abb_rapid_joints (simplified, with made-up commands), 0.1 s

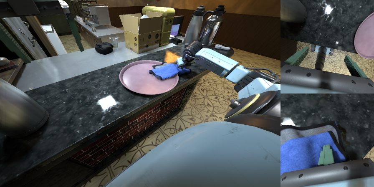R joints 6 72 2 90 -135 73 26, 435 -667 1029, 39 -44 -81, -46 -85 25, 0. L joints 126 7 -97 73 -55 98 -113, 421 -10 1299, 0 0 -100, 0 -100 0, 110. Torso joints 363. Camera 87 -46 1397, 58 -40 -71, -57 -82 0
T_ROB_R: MoveAbsJ [5.6,72.4,1.6,90.2,-134.9,73.4,25.7], v10, fine, tool0;
T_ROB_R: g_MoveTo 0.0;
T_ROB_L: MoveAbsJ [126.1,6.9,-97.3,73.5,-54.9,97.7,-113.3], v10, fine, tool0;
T_ROB_L: g_MoveTo 110.0;
Set_torso [363.2];

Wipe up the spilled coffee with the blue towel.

T_ROB_R: MoveAbsJ [22.2,66.9,-9.4,82.6,-138.9,75.2,21.5], v800, fine, tool0;
T_ROB_L: MoveAbsJ [126.1,6.7,-97.3,73.0,-54.9,97.9,-113.5], v20, fine, tool0;
Set_torso [362.2];
